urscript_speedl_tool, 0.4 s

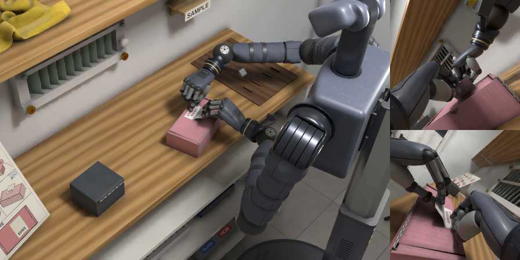R 49 1333 1446, -32 85 -43, -51 -53 -68, 0, tips 21 44 80, 17 49 125, 6 44 74, -10 40 66, -22 38 60. L 103 1313 1414, -80 46 38, 37 88 -29, 0, tips 15 -41 124, 21 -54 125, 4 -52 126, -13 -49 121, -28 -50 109. Base. Camera 2268, 3 70 71, 100 -5 0

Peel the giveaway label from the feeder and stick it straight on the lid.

speedl(in_tool([0.000, 0.000, 0.000, 0.00, 0.00, 0.00]), a=5) # right
rq_move(255) # right
set_thumb([0.000, 0.000, 0.000]) # right
set_index([0.002, -0.007, -0.001]) # right
set_middle([0.000, 0.000, 0.000]) # right
set_ring([0.000, 0.000, 0.000]) # right
set_little([0.000, 0.000, 0.000]) # right
speedl(in_tool([0.000, -0.008, -0.003, 0.00, 0.00, 0.00]), a=5) # left
rq_move(240) # left
set_thumb([0.001, 0.017, 0.002]) # left
set_index([0.000, -0.017, 0.002]) # left
set_middle([-0.001, -0.017, 0.002]) # left
set_ring([-0.002, -0.012, 0.000]) # left
set_little([-0.001, -0.013, 0.000]) # left
set_base([0.000, 0.000, 0.000])
